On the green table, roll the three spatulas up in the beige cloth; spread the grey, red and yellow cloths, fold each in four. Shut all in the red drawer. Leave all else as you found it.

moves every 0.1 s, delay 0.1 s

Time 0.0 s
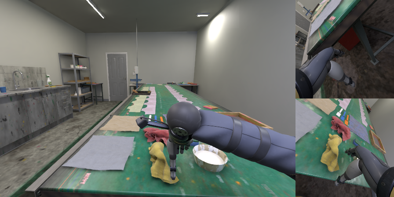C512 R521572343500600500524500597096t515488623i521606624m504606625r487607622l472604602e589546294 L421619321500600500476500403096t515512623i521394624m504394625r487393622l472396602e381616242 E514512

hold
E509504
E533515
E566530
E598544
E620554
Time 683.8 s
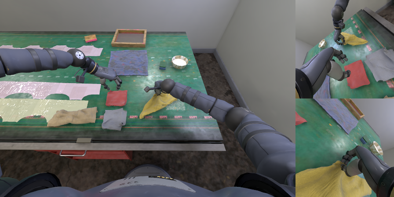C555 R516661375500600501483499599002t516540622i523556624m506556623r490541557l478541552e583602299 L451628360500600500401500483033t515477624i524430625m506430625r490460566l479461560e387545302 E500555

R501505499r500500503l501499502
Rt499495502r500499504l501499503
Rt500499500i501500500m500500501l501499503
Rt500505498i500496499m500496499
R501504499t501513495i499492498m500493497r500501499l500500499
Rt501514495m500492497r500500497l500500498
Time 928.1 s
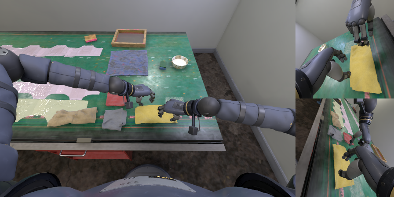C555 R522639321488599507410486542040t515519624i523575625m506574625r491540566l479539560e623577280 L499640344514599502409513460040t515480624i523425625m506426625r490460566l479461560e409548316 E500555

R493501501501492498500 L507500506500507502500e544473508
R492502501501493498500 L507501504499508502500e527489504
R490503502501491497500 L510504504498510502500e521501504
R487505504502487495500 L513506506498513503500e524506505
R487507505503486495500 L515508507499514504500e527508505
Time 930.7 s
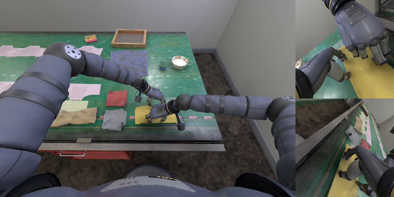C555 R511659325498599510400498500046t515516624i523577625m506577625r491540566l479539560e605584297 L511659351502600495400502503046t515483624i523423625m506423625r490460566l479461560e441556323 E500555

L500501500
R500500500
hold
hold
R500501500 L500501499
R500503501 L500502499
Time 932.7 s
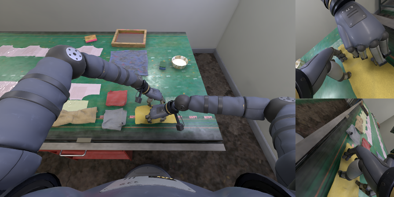C555 R511660326499599511400499501041t515518624i524575625m506573625r491540566l479539560e605584298 L511660351501600495400501502041t515482625i523427625m506427625r490460566l479461560e442557324 E500555

R504505500t501511500i500501500m500495500 L499504501500500498500t501495499i500501500m500502499
Rt501501500m500495500 L500504500t501485497i500505499m500505498r500499498l500499498
R504505501499500500500t502507498i499493499m500496499r500500499l500500499 L500504500499500498500t502477494i499509498m499508497r500500497l501500497
Rt502514496i499487498m499492497r500500497l500500497 L499504500t502474493i499511497m499510497l501500497
R503505500t503520494i498484497m499491496 Lm500507498r500500497l501499497
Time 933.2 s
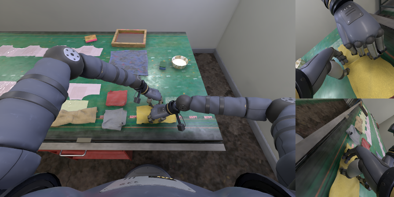C555 R512660326497599510400497501023t514528624i524571626m506562625r491540566l479539559e606584297 L510660351503600495400503502010t516464622i523439624m506440623r490460563l479461557e440557323 E500555

R504504500500500501500i499486497r500500497l501500497 L498502501500500499500t500492497i500505499m500505499r500500497l501499498
R505504500t501509497i499488497m500495498r500500497l501501497 L498502501t500496499l500500498
R504504500t501505499i499491498 L498503500500500499500r500499497l500500498
R504505500r499500497l500500498 L497504500t500498500l500500498
Rt500502500i499494499m500497500r499500497l500500498 Lt499501501i500502500m500502500r500499497l500499498
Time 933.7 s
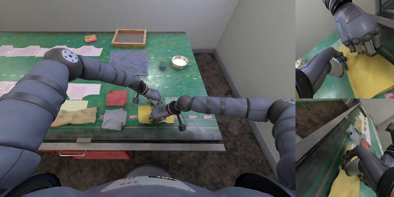C555 R512660326495599511400495501000t516544620i523560624m506555622r491540561l479540555e606584296 L509661351505600495400505502000t517455619i523442623m506444622r490460559l479460554e438559323 E500555

Rt500499501i500495499m500497501l500500498 Lt499504503i500501501m500501501l500499498
Rt500497502i500496500m500498501r500501498l500501498 Lt499506503i500500501m500500501r500499498
Rt500496502i500497500m500499501 Lt499506502m500500501r500498499
Rt499495502m500500501r500502499l500501499 Lt499505502r500499501l500500501
R504506500499499499500t500500501i500496499m500498500r500502501l500501501 L498505501t499501500i500501500m500501500r500500503l501500503
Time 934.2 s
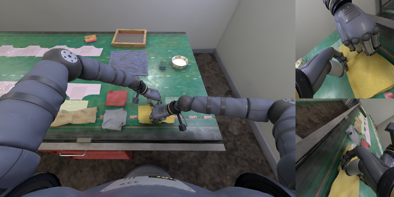C555 R512660326495599511400495501001t516541622i523560625m506554624r490541557l479540552e607584296 L509661351506600495400506502001t516459622i523443624m506444624r490458557l478459552e438559323 E500555

Rt501508497i499492498m500495498 Lt500494498i499505499m500504499l501500502
R505505500t502515494i499489496m500492496r500501500l501500500 L497505501t501487494i499508497m500508497r499500500
R505506500i498488496r500501498l500500499 Lt501487495i499508497r500499498l500500498
R505506500 L496505501501500500500
Rl500501499 Lr500499498l500499498
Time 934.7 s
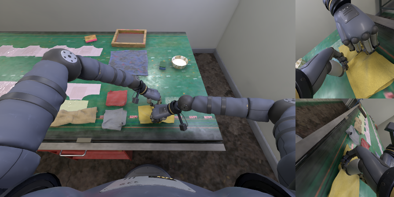C555 R513660327495599510400495500000t516544621i523557624m506552623r490543557l478541552e607584296 L509661351506600495400506502000t517455621i523445624m506445624r490458558l479459553e438559323 E500555

R504506500500500500500t501511496m499493497 L496505501i498507498m499508497
Ri499491497 L496505501
R504505500499500499500 Lr500500499
Rt501511495i499490497m499492496 Lt500492497i499507498m500509497
R503506500
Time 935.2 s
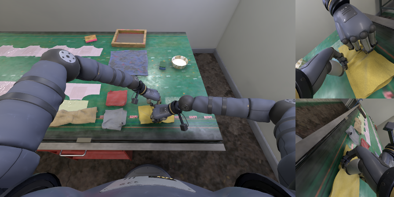C555 R513660327494599510400494500000t516545621i523556625m506552624r490543556l478542551e608584296 L509661351507600496400507502000t517453620i523446624m506445624r490457556l478458551e437560323 E500555

L497506501t500491496
Rl500500499 L497506501t500490496i499508497m499510496
Rt502512495
Rm500492496
Rr499500499
Rm500491496 Lt501490496
Ri498491497
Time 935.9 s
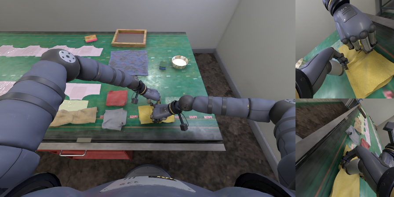C555 R513660327494599510400494500000t516545621i524555625m506552624r490543556l478542550e608584296 L509661351507600496400507502000t516453621i524448624m506448624r490457556l478458551e437559323 E500555

R503505499 L498504501i498507497
R503504499 L498503501t502489495
R502502500t501513495i498491496 L498501501m499508496e497502500
R502500500 L498499501e494501499
R501498500m499491496 L499497501e497500500
R500497500 L500495501e497499500
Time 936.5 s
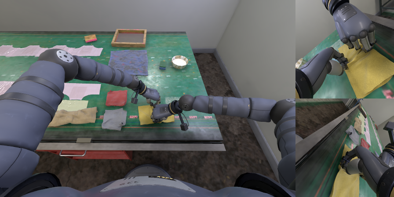C555 R514659326495599510400495500000t516545622i523555625m506551624r489543556l478542550e608583295 L508660351506600496400506502000t515452621i524448624m506449623r490457556l478458551e435559323 E500555

R500496499t501513494i498490496 L501495500
R500495499 L501495499m500507497
R499495500 L501495499
R499495500 L501495500i498507497e497500500
R499495500 L500495501t502489495e494501499
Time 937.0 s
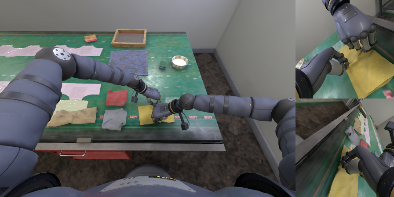C555 R513657326495599510400495500000t516547621i523553625m505547623r489543556l478542550e608582295 L508657351506600496400506502000t515453621i524448624m506449624r490457556l478458551e434558323 E500555

R499495500 L500496500e497501500
R499496500 L501496500i498508497e498501500
R500498500
L500499499
hold
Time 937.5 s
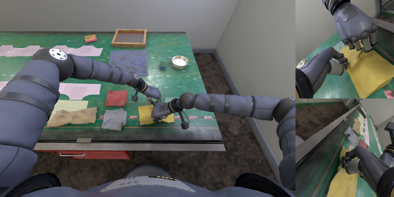C555 R513655326495599510400495500000t516547621i523553625m505547623r489543556l478542550e609581295 L509656351506600496400506502000t515453621i524448624m506449624r490457556l478458551e432558322 E500555

hold
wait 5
R499498500 L500498500
R498495500 L501495500
R497493500 L502493500e497500500
R497492499 L502492500
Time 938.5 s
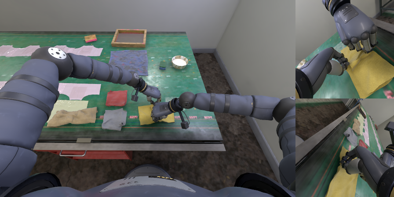C555 R513654326495599510400495500000t516547621i523553625m505547623r489543556l478542550e609581296 L509654351506600496400506502000t515453621i524448624m506450624r490457556l478458551e432557322 E500555

R497491499 L501491500
R497491500 L502490500
R498491500 L503491499e498496500
R498490500 L503491500e495499499
R499490500 L502490500
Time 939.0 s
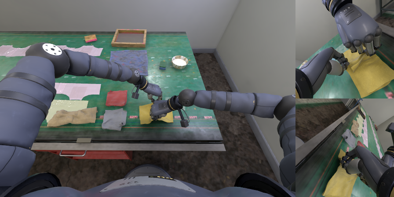C555 R511649326495599510400495500000t516547621i523553625m505547623r489543556l478542550e609579297 L510649351506600496400506502000t515453621i524448624m506450624r490457556l478458551e431555322 E500555

R499491500 L501491500
R500491500 L501491500e498497500
R501491500 L502490500e497499500
R501491500 L501490500e498495500
R501490500 L501490500
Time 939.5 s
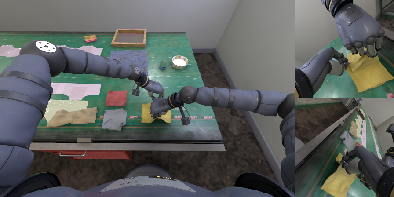C555 R511644326495599510400495500000t516547621i523553625m505547623r489543556l478542550e609577297 L511644351506600495400506502000t515453621i524448624m506450624r490457556l478458551e429553322 E500555

R501490500 L501490500
R501490499 L502491500
R501490500 L502491500
R502491500 L502490500
R502491500 L502491500
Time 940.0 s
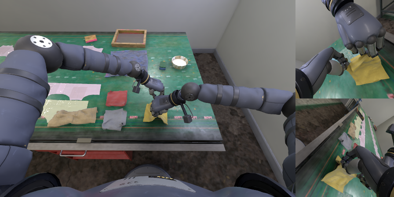C555 R512639326495599510400495500000t516547621i523553625m505547623r489543556l478542550e611574296 L512639351506600496400506502000t515453621i524448624m506450624r490457556l478458551e429549322 E500555

R502492500 L502492500
R503493500 L503492500
R504493500 L504492500e500499500
R505492500 L505493500e500501500
R506493500 L506494500e502499500
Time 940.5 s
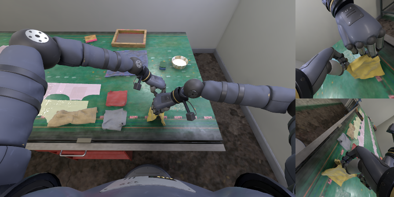C555 R513635326495599510400495500000t516547621i523553625m505547623r489543556l478542550e612572296 L514634351506600496400506502000t515453621i524448624m506450624r490457556l478458551e429546322 E500555

R507493500 L507493500e505498501
R508494499 L508493499
R508494499 L509494499
R509495500 L509495500
R508496500 L507496500
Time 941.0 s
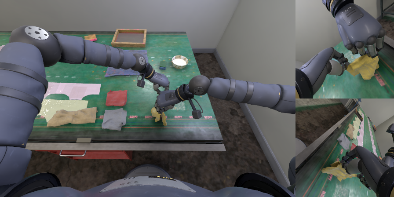C555 R517630326495599510400495500000t516547621i523553625m505547623r489543556l478542550e616570293 L518630351506600495400506502000t515453621i524448624m506450624r490457556l478458551e432544322 E500555

R506497500 L505497500
L503498500
R500499500
hold
hold
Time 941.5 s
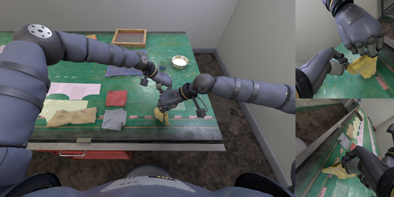C555 R520629326495599510400495500000t516547621i523553625m505547623r489543556l478542550e617569291 L520629351506600496400506502000t515453621i524448624m506450624r490457556l478458551e434544322 E500555

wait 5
R496500500 L496499501
R492500500 L492498501
R488499501e491498510 L488497502
R486499502 L485497502
R485499502 L484497501
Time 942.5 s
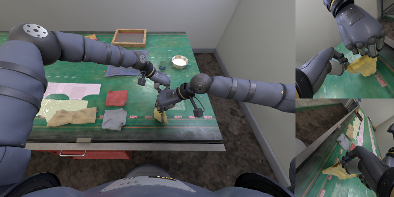C555 R516629326495599510400495500000t516547621i523553625m505547623r489543556l478542550e614569295 L516628352506600496400506502000t515453621i524448624m506450624r490457556l478458551e429543322 E500555

R485500501 L484498502
R485499501 L485498502
R485499501 L485498501
R484499501 L485498501499501500500
R484500501 L485498502
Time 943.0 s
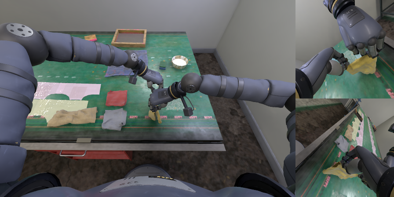C555 R508629327495599510400495500000t516547621i523553625m505547623r489543556l478542550e608570301 L507627352506600495400506502000t515453621i524448624m506450624r490457556l478458551e422543320 E500555

R485500501 L485499502500500500500
R485500501 L484499501
R484500500 L484499500
R484500500 L484500500
R484500501 L483500501
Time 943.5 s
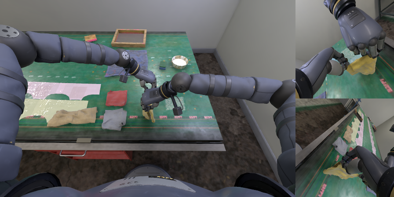C555 R500629327495599510400495500000t516547621i523553625m505547623r489543556l478542550e602572305 L500627353506600495400506503000t515453621i524448624m506450624r490457556l478458551e417542319 E500555

R483500501 L483500501
R482500500 L483500501
R483501500e485500509 L483500501
R484501500 L484500500
R485500501 L484499500
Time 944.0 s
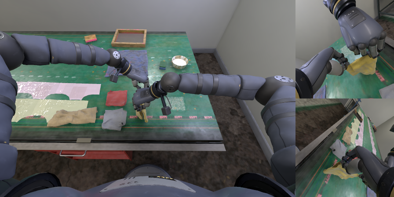C555 R490629328495599510400495500000t516547621i523553625m505547623r489543556l478542550e594573310 L490627354506600495400506503000t515453621i524448624m506450624r490457556l478458551e410543316 E500555

R485501501 L485499500
R487502500 L487500500
R489503500 L489503500
R491505500 L491506500
R493508500 L494508500
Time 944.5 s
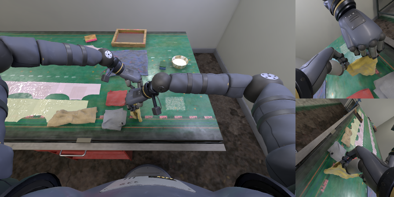C555 R483630328495599510400495500000t516547621i523553625m505547623r489543556l478542550e587574313 L483627354506600495400506503000t515453621i524448624m506450624r490457556l478458551e405543314 E500555

R495509499 L496508500
L498505500
hold
R501500500
hold
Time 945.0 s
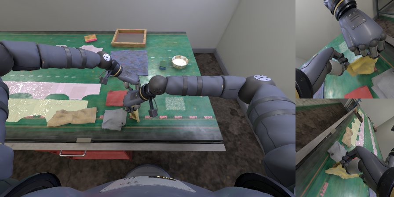C555 R480633328495599510400495500000t516547621i523553625m505547623r489543556l478542550e585576313 L481630354506600495400506503000t515453621i524448624m506450624r490457556l478458551e404545313 E500555

hold
hold
hold
hold
R503501500 L503501500
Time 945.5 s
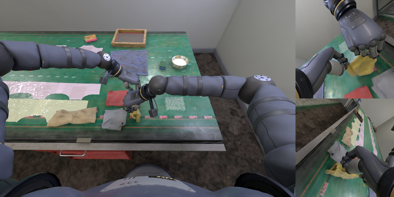C555 R481633328495599510400495500000t516548620i523552624m505547623r489543556l478542550e585576313 L481630354506600495400506503000t515453621i524448624m506450624r490457556l478458551e404545313 E500555

R506502500 L506502500
R507502500 L507503500
R504501500i498492497
hold
Rt501509496i498492497
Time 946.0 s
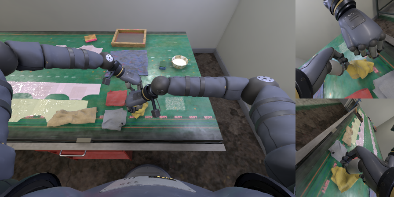C555 R483634328495599510400495500000t516548620i523553625m505547623r489543556l478542550e587576312 L483631354506600495400506503000t515453621i524448624m506450624r490457556l478458551e405546314 E500555

Rt500500499i499497499m501500500r500501498l500501499
Rt499492502i500501500m500503502
Rr500500501l501499501 L501500500
Rm500503502l500499501
R503500500499502500500t498491502i501503501m500507502l500499501
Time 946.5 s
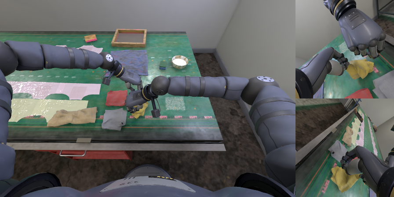C555 R483634328495599510400495500000t516544621i524555625m505548623r490543555l478542550e587576312 L483631354506600495400506503000t515453621i524448624m506450624r490457556l478458551e405546314 E500555

R508500500498506500500t498479503i502515502m500518503r501497504l501498505
R515500500496510500500t499469502i501528501m500528502r500498505l501499505
R520500501495513500500t500471501i500522500m500527500r500498508l501498507
R522500501494515500500i499518499m500520499
R521500501494516500500m501512499r500500504
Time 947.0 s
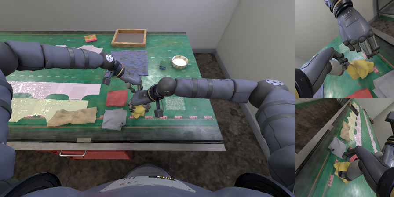C555 R490634328496600504402496517054t515511624i525580626m505579626r490540563l478539557e592577309 L483631354506600495400506503000t515453621i524448624m506450624r490457556l478458551e405546314 E500555

R519500502493515500500t500498500i499505499m501505499r500500502l501500502
R517500502493515501500
R515500502493515501500
R514500502493514501500
R511501503493514502500
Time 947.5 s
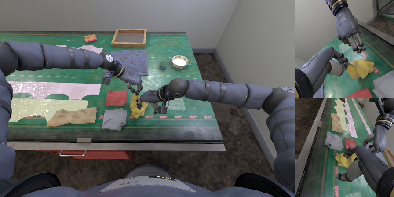C555 R500634329494600492411498545065t515507624i524587625m506586625r490540566l479539560e601579303 L483631354506600495400506503000t515453621i524448624m506450624r490457556l478458551e405546314 E500555

R508501503493514503500
R507501504493514503500
R505501505493513503500
R505502507493513504500
R505502510492513504500e503501497
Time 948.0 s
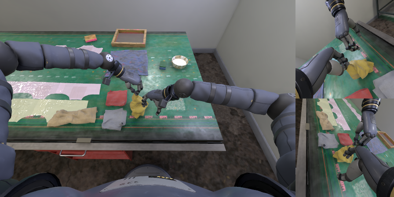C555 R504635331483597480428502569065t515507624i524587625m506586625r490540566l479539560e606582298 L483631354506600495400506503000t515453621i524448624m506450624r490457556l478458551e405546314 E500555

R504503512492513505500e502501498
R504503514493513505500
R504503515493512506500
R504503517493512506500
R504504518493512507500
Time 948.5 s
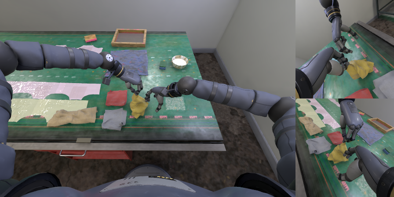C555 R506636339468590472446507584065t515507624i524587625m506586625r490540566l479539560e607583296 L483631354506600495400506503000t515453621i524448624m506450624r490457556l478458551e405546314 E500555

R503504519494512507500
R503505520494511508500
R502505521494511508500
R502504520495510508500
R501504515496507506500
